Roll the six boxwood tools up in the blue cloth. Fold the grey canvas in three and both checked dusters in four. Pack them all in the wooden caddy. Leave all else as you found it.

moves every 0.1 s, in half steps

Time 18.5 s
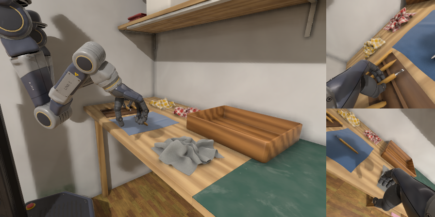C515 R476551392500600500581500559044t515518624i521576625m504576625r488577622l472579609e405548401 L446571517500600502414501448008t515465623i523443625m506442624r490459558l479460553e353550486

L499474497500500496500
L500470496501500494500t500495498
L502470487503498493500t500497499m500502500r499498499l500499500
L509474467505498489500t501496499m500502500
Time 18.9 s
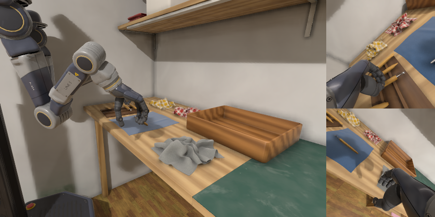C515 R476551392500600500581500559044t515518624i521576625m504576625r488577622l472579609e405548401 L446565515503600503415504448000t515458621i523448624m506446622r490458556l479459551e354549486

L518480444506498487500t500507503i501496502m500495503r500502510l500502508
L528484420510498485500t500502501i500499500m500498501r500502509l501502507
L535488406511498483500t500505502i501497501m500497502r500502508l500502507
L536492402511496483500t500499500i500501500m500501500r500500502l500500502
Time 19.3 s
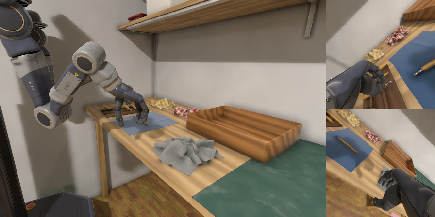C515 R476551392500600500581500558044t515518624i521576625m504576625r488577622l472579609e405548401 L452562502513599508416515447001t515461623i523446625m506444624r490460564l479461558e353550484

L527494431508498488500t501495498i500502499m500503499r500500498l500500499
Lt501491497i499504498m500505498r500500497l501499497
L499500497t499503502i500497501m500499501r500500501l500500501
Lt499505502r500500502l500500502
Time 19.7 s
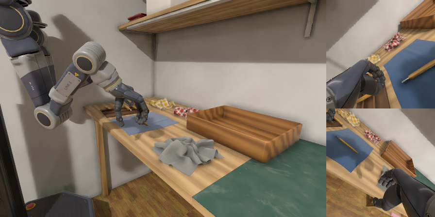C515 R476552392500600500581500559044t515518624i521576625m504576625r488577622l472579609e405548401 L457561491519597513418523447000t516457622i523447624m506447623r490460563l479460557e354550484

L496498503t499510502i501493501m500492501l500500502
L491498518498500504500t500513500i501488500m500488500r500500501
L483500539494500508500t500511500
L476502555492502512500i500493500
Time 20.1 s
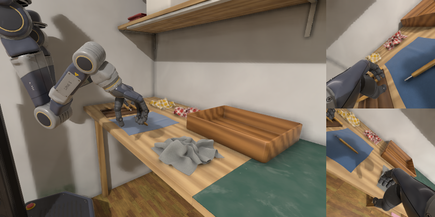C515 R476552392500600500581500559044t515518624i521576625m504576625r488577622l472579609e405548401 L455561495516598511418520447021t515471624i524435625m506435625r490460566l479461559e354550485

L473504565491502514500
L472504567491502514500
L474506563492502512500
L479510552493502510500
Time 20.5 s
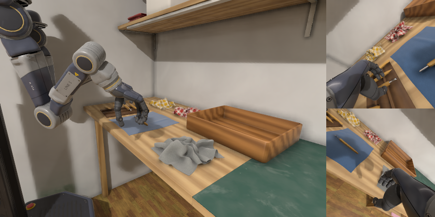C515 R476551392500600500581500559044t515518624i521576625m504576625r488577622l472579609e405548401 L449562509507600504415508447026t515474624i524433625m506433625r490460566l479461559e354549486

L485516544495504511500
L490522535497506510500
L492526525499506506500
L496526513
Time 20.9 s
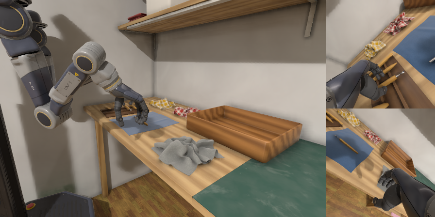C515 R476551392500600500581500559044t515518624i521576625m504576625r488577622l472579609e405548401 L447567516500600501413501451026t515474624i524433625m506433625r490460566l479461559e355549487

L496526505501500503500
L497522501
L498516499
L498510499
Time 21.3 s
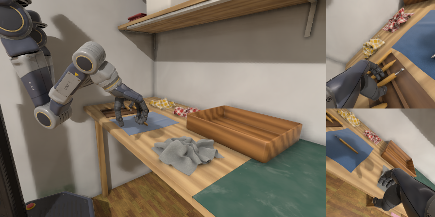C515 R476551392500600500581500558044t515518624i521576625m504576625r488577622l472579609e405548401 L446571517499600502413501451025t515474624i524433625m506434624r490460566l479461559e354549486

Lm500498501
Lm501498501
L496510498
Lt500497500i500503500m500500501
Lt500496500i500505500m500502501
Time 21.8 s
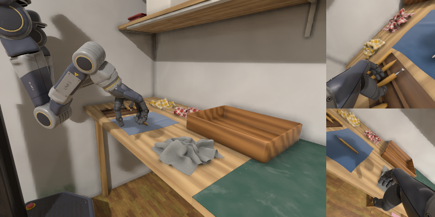C515 R476551392500600500581500559044t515518624i521576625m504576625r488577622l472579609e405548401 L447571517500600503413502451023t515473624i524434625m506435624r490460566l479461559e353549486

Lt500496500m500503501
Lt500496500i500505500m500503501
Lt500496500i500505500m500503501
Li500505500m500502501
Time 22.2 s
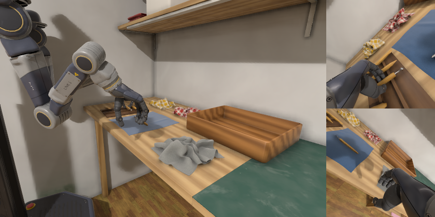C515 R476551392500600500581500559044t515518624i521576625m504576625r488577622l472579609e405548401 L446571517500600503413501451012t515469624i524440625m506442624r490460566l479461559e353550486

Lt500501500i500505500m500497501
L498506499497500501500t500499500i500502500m500498501
Lt501493498i499502499m501500500r500500499
Lt501487496i499503498m500503499r500500497l500500498
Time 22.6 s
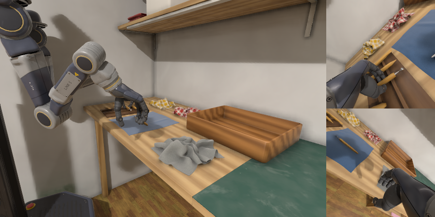C515 R476551392500600500581500559044t515518624i521576625m504576625r488577622l472579609e405548401 L446572517500600502413501451011t515469624i524442626m506442624r490460566l479461559e353550486

Lt502484495i499506497m500505498l501500497
Lt501486496r500500497
Lr500500497l501499498
Lr500500497l500500498
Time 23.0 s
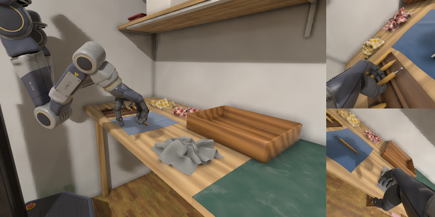C515 R476551392500600500581500559044t515518624i521576625m504576625r488577622l472579609e405548401 L446572517500600502413500451010t515467624i524442625m506442624r490460562l479460556e353550486

Lr500500497l500500498
Lr500500497l500500498
L499490497
L499478497499498497500r500499498l500499498
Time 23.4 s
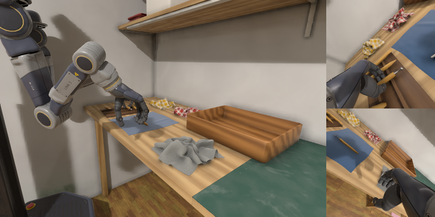C515 R476551392500600500581500558044t515518624i521576625m504576625r488577622l472579609e405548401 L446571517500600501413500450010t515467624i524442625m506442624r490460559l479460554e354550486

L499470497501498494500
L498468495501498494500
L503470479502496492500m499506497r500499498l500499498
L509476462505496489500
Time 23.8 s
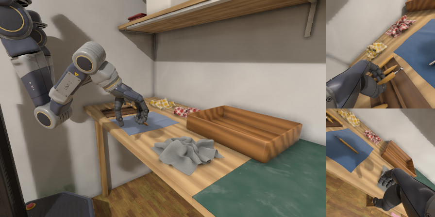C515 R476551392500600500581500558044t515518624i521576625m504576625r488577622l472579609e405548401 L447564514506600503415506448010t515467624i524442625m506442624r490459557l478459552e354550486

L521480434509496486500
L530482410510496485500t502487496r499498499
L536484399511496483500
L536490398511496481500
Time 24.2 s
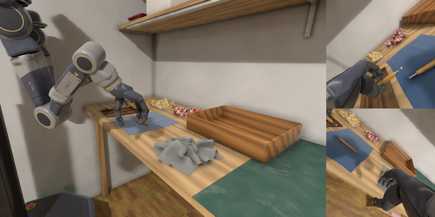C515 R476551392500600500581500558044t515518624i521576625m504576625r488577622l472579609e405548401 L455561495517598511418520447010t515467624i524442625m506442624r490457556l478458551e353550484

L537498407511496483500
L535504419509496486500
L534512425509496486500
L535520428509496486500
